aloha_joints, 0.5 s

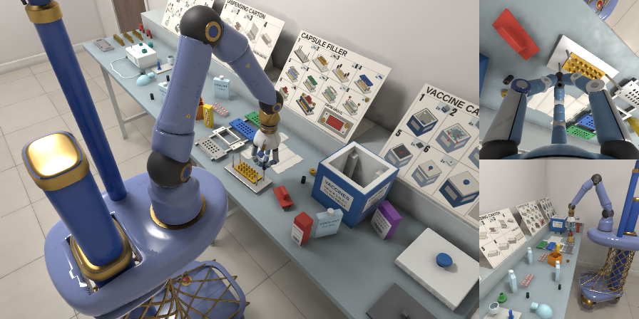R joints -24 24 -24 127 17 34 -108, 412 15 108, -3 -1 -100, -8 100 0, 9, tips 0 -12 145, 11 6 146, -11 6 146. Torso joints 562. Base. Camera -159 -570 906, 44 57 -69, 79 -62 0
[-0.412, 0.426, -0.417, 2.211, 0.296, 0.587, -1.877, 0.06, 0.000, -0.012, 0.145, 0.011, 0.006, 0.146, -0.011, 0.006, 0.146, 0.562, 0.000, 0.000, 0.000]

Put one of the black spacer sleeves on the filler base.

[-0.357, 0.524, -0.355, 2.218, 0.370, 0.485, -1.942, 0.05, 0.002, 0.006, 0.135, -0.015, -0.009, 0.126, 0.011, -0.004, 0.132, 0.561, 0.000, 0.000, 0.000]
